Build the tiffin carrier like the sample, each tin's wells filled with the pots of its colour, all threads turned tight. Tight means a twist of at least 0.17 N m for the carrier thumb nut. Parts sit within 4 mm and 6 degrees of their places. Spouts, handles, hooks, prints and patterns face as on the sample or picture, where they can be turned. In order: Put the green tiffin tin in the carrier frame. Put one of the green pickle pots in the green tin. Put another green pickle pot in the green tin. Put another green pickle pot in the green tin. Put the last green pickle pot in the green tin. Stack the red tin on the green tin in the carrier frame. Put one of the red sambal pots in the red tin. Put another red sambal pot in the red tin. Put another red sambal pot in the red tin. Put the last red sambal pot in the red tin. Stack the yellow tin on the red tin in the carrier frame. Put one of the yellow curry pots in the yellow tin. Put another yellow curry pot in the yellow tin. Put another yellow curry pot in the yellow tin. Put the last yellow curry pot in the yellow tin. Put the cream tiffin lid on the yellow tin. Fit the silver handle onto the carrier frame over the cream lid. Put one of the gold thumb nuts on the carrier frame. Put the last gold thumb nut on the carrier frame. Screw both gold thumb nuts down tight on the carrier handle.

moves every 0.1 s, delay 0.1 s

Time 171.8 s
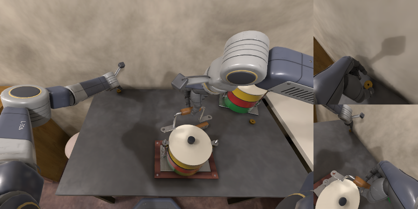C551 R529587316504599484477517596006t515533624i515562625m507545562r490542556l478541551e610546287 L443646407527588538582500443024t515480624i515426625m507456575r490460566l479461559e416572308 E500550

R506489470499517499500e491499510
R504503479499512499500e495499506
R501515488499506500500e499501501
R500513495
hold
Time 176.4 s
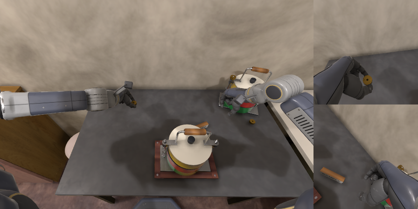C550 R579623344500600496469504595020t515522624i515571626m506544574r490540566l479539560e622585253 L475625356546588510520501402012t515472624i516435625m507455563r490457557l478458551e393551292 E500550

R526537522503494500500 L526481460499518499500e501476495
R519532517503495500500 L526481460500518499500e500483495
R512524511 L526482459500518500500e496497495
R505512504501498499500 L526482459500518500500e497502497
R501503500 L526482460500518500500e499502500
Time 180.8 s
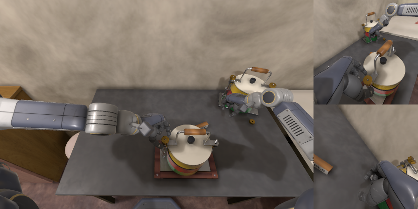C550 R589640354500600500461500592020t515522624i515571626m506544574r490540566l479539560e617593255 L508611304540588475446500416024t515480625i515426626m506456571r490460562l478459556e395553295 E500550

L483485511503496506500i500501500m500500502r500500502
L471498520505493510500l500500501e491486487
L464506524505492513500m500500501r500500502e489496488
L463509526505491514500m500500501r500499502l501501502e491506492
L463510526506491513500e491509492
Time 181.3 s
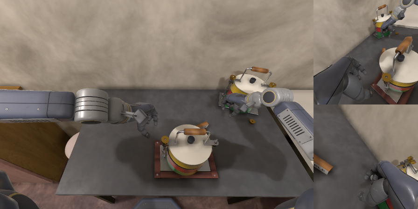C550 R590640354500600500461500592020t515522624i515571626m506544574r490540566l479539560e618593255 L495608314527595484455498411024t515480625i515426626m506456574r490461565l478460558e393543290 E500550

L464510526506492513500l500501501
L464510525506492514500e497502497
L466510524506492513500e496509498
L473508519505493510500
L480506513503495508500
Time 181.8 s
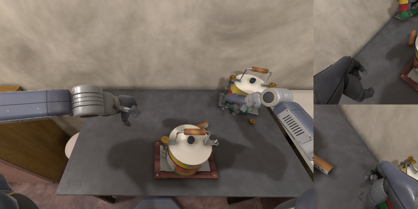C550 R589640354500600500461500592020t515522624i515571626m506544574r490540566l479539560e617593255 L475614329505600497470499405024t515480625i515426626m506456574r491460566l478461560e389546287 E500550

L489503507502498505500
hold
L500499499
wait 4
L500499498
hold
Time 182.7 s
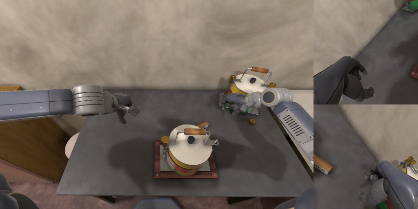C550 R589640354500600500461500592020t515522624i515571626m506544574r490540566l479539560e618593255 L471615332500600500473500404024t515480625i515426626m506456574r491460566l478461560e389546287 E500550

L500500499
L500500499
hold
Le498505500
Le498513500
hold
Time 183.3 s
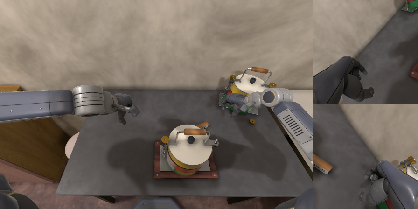C550 R589640354500600500461500592020t515522624i515571626m506544574r490540566l479539560e617593255 L472615332500600500473500404024t515480625i515426626m506456574r491460566l478461560e389547287 E500550

Le499507500
hold
hold
B499499500
B493492500
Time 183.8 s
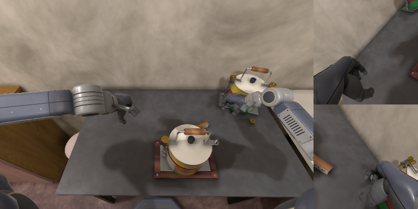C550 R589640354500600500461500592020t515522624i515571626m506544574r490540566l479539560e618593255 L472615332500600500473500404024t515480625i515426626m506456574r491460566l478461560e388550287 E500550

B483481500
B473470500
B466462500
B462458500
B462459500
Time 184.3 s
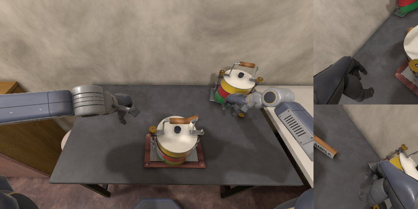C551 R590640353501600500461500592020t515522624i515571626m506544574r490540566l479539560e616593256 L472615331500600500473500404024t515480625i515426626m506456574r491460566l478461560e387550289 E500550

B467463500
B474471501
B484482501
hold
hold
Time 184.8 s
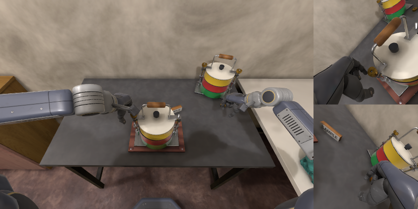C550 R589640355500600500461500592020t515522624i515571626m506544574r490540566l479539560e616593257 L471615332499600500473500404024t515480625i515426626m506456574r491460566l478461560e386550288 E500550

hold
hold
hold
hold
hold
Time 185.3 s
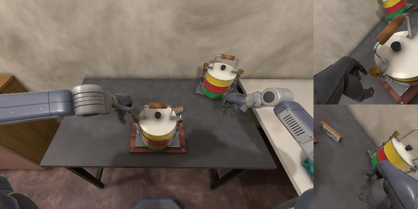C550 R590640354501600500461500592020t515522624i515571626m506544574r490540566l479539560e618593255 L472615331500600500473500404024t515480625i515426626m506456574r491460566l478461560e388550287 E500550

hold
hold
hold
R505501512t501498500i500502500 L500487499
R510504526 L501475498500501500500
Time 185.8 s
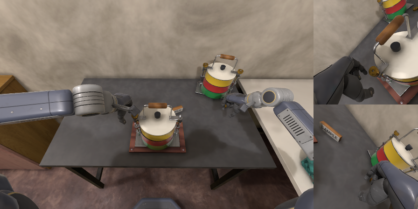C550 R590640354500600500461500592020t515522624i515571626m506544574r490540566l479539560e618593255 L472614331500600500473500404024t515480625i515426626m506456574r491460566l478461560e389550287 E500550

R513507538t500498500i500502500 L509473498500505500500
R515508542 L518477498500509500500e506497508
R513509535501500500500 L519488498500509500500e507511512
R508510523 L514500498500507499500
R504506510 L507503498
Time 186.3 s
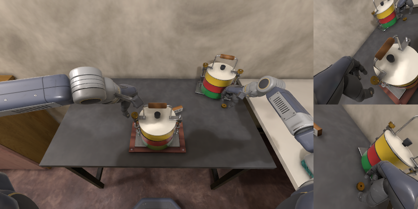C551 R597645373500600499460500592024t515520624i515574626m506544574r490540566l479539560e612591272 L478604331500600500462500408024t515480625i515426626m506456574r491460566l478461560e390548288 E500550

hold
hold
R499499499 L499500499
hold
hold
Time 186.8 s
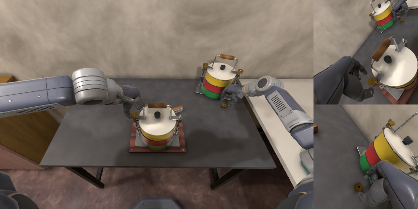C550 R598646375500600500460500592024t515520624i515574626m506544574r490540566l479539560e611591275 L480605331500600500460500408024t515480625i515426626m506456574r491460566l478461560e391549290 E500550

hold
L499500499
hold
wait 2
R500507499
R500515499
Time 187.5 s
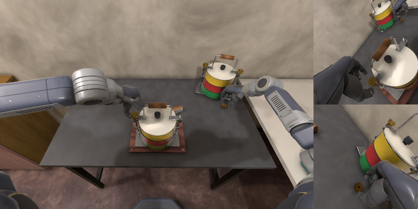C551 R598646375500600500461500592024t515520624i515574626m506544574r490540566l479539560e611591275 L479605331500600500460500408024t515480625i515426626m506456574r491460566l478461560e391550290 E500550

R499517499
R500515499e496503503
R500508499500500500500
hold
R499499499
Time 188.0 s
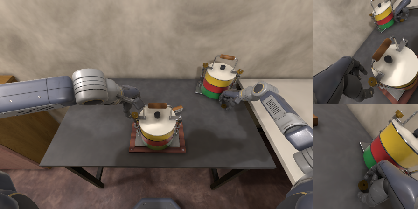C551 R598654375500600500460500592024t515520624i515574626m506544574r490540566l479539560e609594275 L479605331500600500460500408024t515480625i515426626m506456574r491460566l478461560e391550290 E500550

hold
Rt500505500i500495500
R499500499i500494500
Rt500505500i500494500
Rt500505500i500494500
Rt500504500i500494500
Rt500504500i500494500
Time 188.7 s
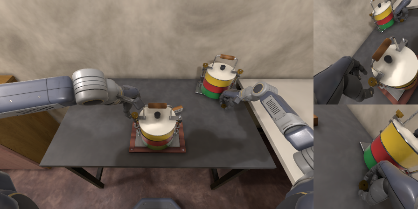C551 R598654375500600500460500592015t515526624i516567626m506544574r490540566l479539560e609594275 L479605331500600500460500408024t515480625i515426626m506456574r491460566l478461560e391550290 E500550

Rt500502500i500497499
Rt501506498i501493497m500500498r500500499l500501499
Rt501511497i501489496m500500497r500500497l500500497
Rt501512497l501500497
R499497499m500500497r500500497l501500497
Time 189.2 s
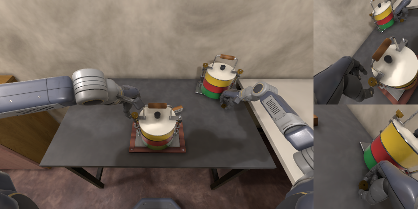C551 R598654375500600500460500592012t515527624i515564625m506544573r490540565l479539559e609594275 L479605331500600500460500408024t515480625i515426626m506456574r491460566l478461560e391550290 E500550

R497486497m500500497r500500497l501501497
R493473495m500500497
R481470487m500500497r500500497l500500498 L499499499
R468472478m500500497r500500497l500500498e512494485
R461473474e512493485
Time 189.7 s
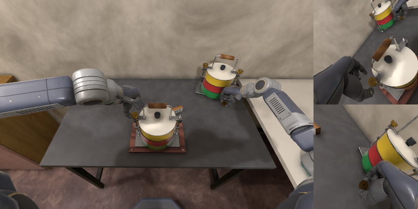C551 R594645373500600500460500592012t515527624i515564625m506544569r490540561l479540554e612592272 L479605331500600500460500408024t515480625i515426626m506456574r491460566l478461560e391550290 E500550

R460474473m500500497r500501497l500501498
R460475474
R460475474t500512497m500500497
R460474474e504492500
R460475474m500501498r499501499l500501499e503491503
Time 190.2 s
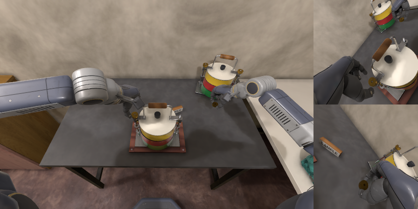C551 R572632359500600500461500592012t515527624i515564625m506544564r490541557l479541552e616589265 L479605331500600500460500408024t515480625i515426626m506456574r491460566l478461560e391550290 E500550

R460475474e501492506
R459475474e499492511
R460475474r500502499e497491515
R460475474e495489519
R460474474e492488523
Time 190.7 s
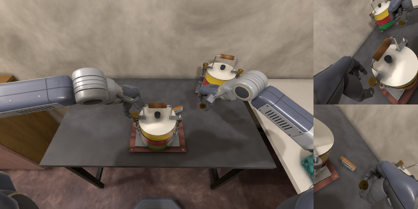C550 R551618346500600500461500592012t514527624i515564625m506545563r490542556l478542551e617584269 L479605331500600500460500408024t515480625i515426626m506456574r491460566l478461560e391550290 E500550

R460475474e489487527
R461475474e486485530
R463478475e484486530
R472489481e485491523
R482501488e490498513
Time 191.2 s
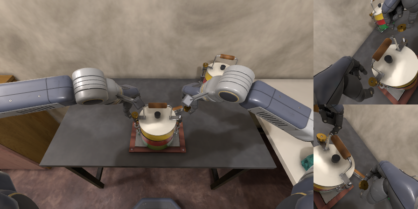C550 R529605332500600500460500592012t514527624i515564625m506545563r490543556l478542551e611577283 L479605331500600500460500408024t515480625i515426626m506456574r491460566l478461560e391550290 E500550

R492504494
R498502497
hold
hold
hold
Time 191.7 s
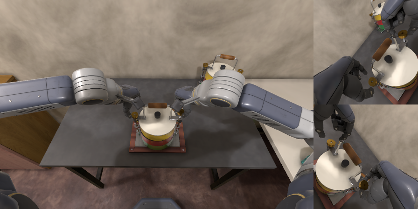C550 R525606329500600500460500592012t514527624i515564625m506545563r490543556l478542551e609577287 L479605331500600500460500408024t515480625i515426626m506456574r491460566l478461560e391550290 E500550

hold
hold
R501500499
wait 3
R500503499
R500507499
R500509499
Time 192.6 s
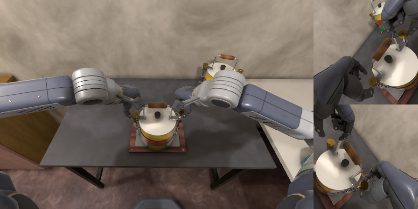C550 R525607329500600500460500592012t514527624i515564625m506545563r490543556l478542551e609577286 L479605331500600500460500408024t515480625i515426626m506456574r491460566l478461560e391550290 E500550

R500509499
R500508499500501500500
R500507499
R500505499t503512497
hold
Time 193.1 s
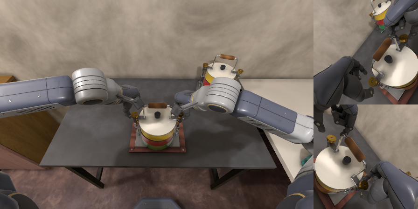C551 R525611329500600500461500592012t514528624i515564625m506545563r490543556l478542551e609580285 L479605331500600500460500408024t515480625i515426626m506456574r491460566l478461560e391550290 E500550

hold
L500508499
L500517499
L500519499
L500515499
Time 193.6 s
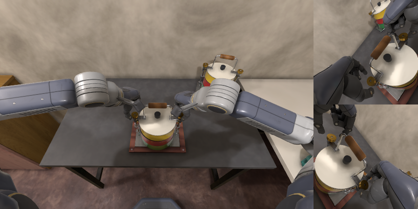C550 R525612330500600500461500592012t515528624i515565625m506545563r490543556l478542551e609581285 L479608331500600500460500408024t515480625i515426626m506456574r491460566l478461560e391552290 E500550

L500508498
L500503498
L500500499
hold
hold
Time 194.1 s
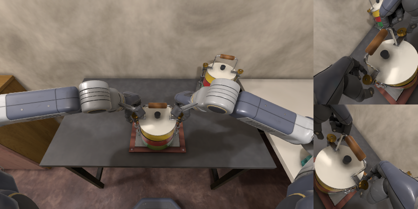C550 R525612330500600500461500592012t515528624i515565625m506545563r490543556l478542551e609581285 L479613331500600500460500408024t515480625i515426626m506456574r491460566l478461560e391555290 E500550

hold
L500499499
L500499498
hold
L500499499
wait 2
Rt501506499i501495499 L500499499
R499498499t500501500i500499500 L498499499
Rt500498500i500501500 L487499501e492495489
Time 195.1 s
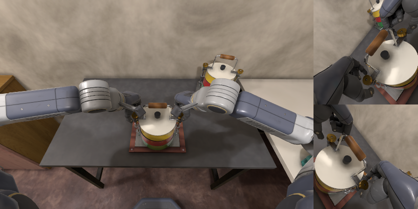C550 R525612329500600500461500592012t515528624i515565625m506545563r490543556l478542551e609581285 L480612331500600500460500408024t515480625i515426626m506456574r491460566l478461560e391555291 E500550

R500499499t500497500i500503500 L476500500
Rt500496500i500504500 L473500480500501500500
R500499498t501494500i500507500m500499503r500499502l500499501 L479499461
R500501495500502500500m500499506r500496503l501497503 L499499463
R502502493500505500500r500499505l501498505 L517499479e510498516
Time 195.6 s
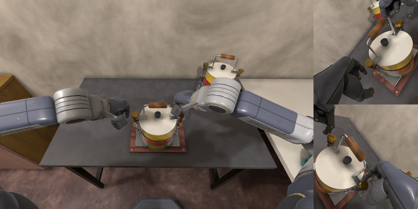C550 R525611329500600500462500592021t515522624i515571625m506545564r490543557l478541551e609580285 L469612322500600500460500408024t515481625i515426626m506456574r491460566l478461560e383554278 E500550

R512503492m500500506r500499504 L515500502
R521502490m500500506r500500507 L502500519
R518500485r500499505l500501503e515500479 L500500522
R509500480l500500503e510499486 L505501520i499491501
R500500476i502493499m500500501r500500502l500500502e504500494 L518501515500500500500i499488501
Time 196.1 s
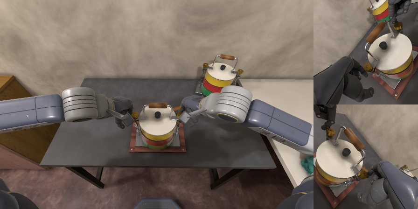C550 R532612324500600500466500594027t515520624i513580626m506544573r490540565l478540557e614582278 L473612326500600500460500408020t515480625i515434625m506456574r491460566l478461560e385554283 E500550

R496500474i503491499r500500501l500500502 L522501511i500490500
R505499486 L504499509
R517499505i501498500m500500501l501500501 L480498506i500501500e488497484
R506499527i500501501 L471499484i500503500e478496468
R487500539i499502501 L477500463i500504500e478499465
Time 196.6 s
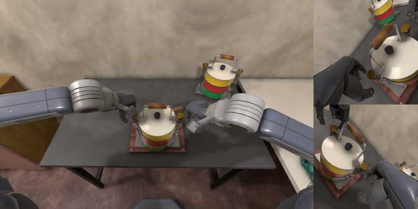C551 R534613319500600500465500594023t515519624i516572625m506544574r490540566l478540559e616582271 L474612331500600500460500408026t515480625i515422625m506456574r491460566l478461560e387554286 E500550

R474500525 L498500465e493500488
R473499502 L517500480
R493499490 L515500501
R514499487 L503499517
R518500484e515501478 L500499522
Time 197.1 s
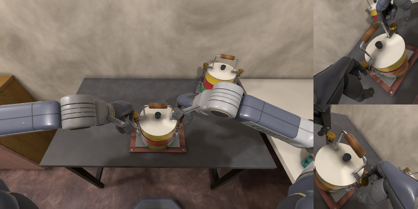C551 R528612327500600500465500594025t515520624i515576626m506544574r490540566l479540559e610581283 L474612321500600500460500408022t515481624i516432625m506456574r491460566l478461560e385554282 E500550

R510500481e511500484 L506500520i499491501
R500500477i502493499e505501493 L517501516i500490501
R496500474i503491499e501503497 L522500512i500491501
R505500485i503492499e505500489 L505499509i501495501
R517500505i501498500 L480499505i500500501
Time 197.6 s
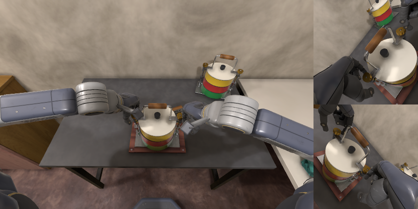C551 R531613317499600500466500594024t515520624i515573625m506544574r490540566l479540559e614582275 L478613329500600500460500408025t515480625i515424625m506456574r491460566l478461560e390554289 E500550

R506499527i500502500 L471499484i500503500e476498467
R487499539i499503501 L477500463i500504499e477497464
R473500525 L498500466i500503499
R473500502 L517500481
R493499490 L515500501
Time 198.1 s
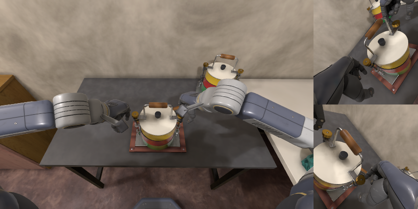C550 R528612329500600499465501594024t515520624i515574626m506544574r490540566l479540559e612580281 L471612320500600500460500408025t515481625i515426625m506456574r491460566l478461560e383553278 E500550

R514500486 L503500517
R518500484e514500478 L500499521
R510500481i500495499 L505500520i499491501
R500500477i501492499 L517501516i500489502
R496500474 L522501512i500491501e517499524
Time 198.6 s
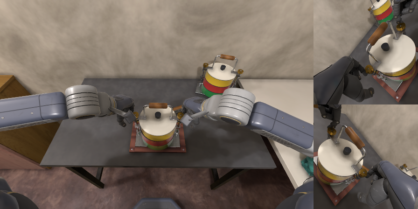C550 R532613322500600500466500594026t515520624i513578626m506544574r490540566l479540559e615581277 L474612328500600500461500408023t515481625i514428625m506456574r491460566l478461560e386554284 E500550

R506500486i502494499 L505500509
R518500505i501499500 L480499506i500501500
R506499527i500501500 L471499484i500503500
R486499539e485493530 L477499463i500504500e478498464
R473499525e479493537 L498500465e493498488
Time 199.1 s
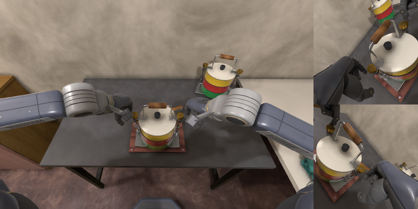C550 R534613325500600500465500594024t515520624i515573625m506544574r490540566l479540559e616582273 L470612326500600500460500408025t515481624i515424626m506456574r491460566l478461560e385554282 E500550

R473500502e481497528 L516500480e509500516
R493500490e496500505 L514500501e510500518
R515500487 L503499518
R518499484 L501499521
R510500481 L506500519i499493501
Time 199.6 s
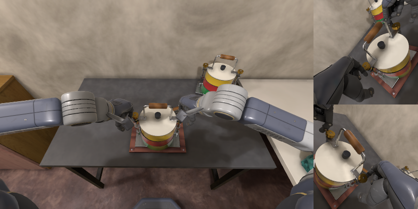C550 R530613326500600500466500594026t515520624i514578625m506544574r490540566l479540559e612581281 L473612323500600500460500408021t515481624i515432625m506456574r491460566l478461560e385554282 E500550

R500500477i502494500 L517501518i500491501
R496500474i503492500 L524500516i500492500
R505500485i503493500 L518500508
R517500505i501498500e512497481 L505499502i500501500
R507499527i499501500e500493503 Le501497502
